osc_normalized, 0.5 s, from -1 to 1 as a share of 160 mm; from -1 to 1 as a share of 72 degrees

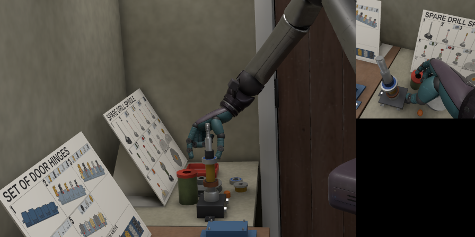R 552 152 141, -28 38 -88, 81 59 0, 38, tips 15 11 125, 15 85 125, 6 44 75, -10 40 66, -21 39 60. Base. Camera -563 1080 559, 78 -59 -21, -61 -79 -7

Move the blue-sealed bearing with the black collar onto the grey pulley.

[-0.226, 0.185, 0.025, 0.002, -0.002, -0.024, 0.31, 0.000, 0.013, 0.000, 0.001, -0.012, -0.002, 0.000, 0.003, 0.001, -0.006, 0.000, 0.000, 0.000, 0.000, 0.000, 0.000, 0.000, 0.000]
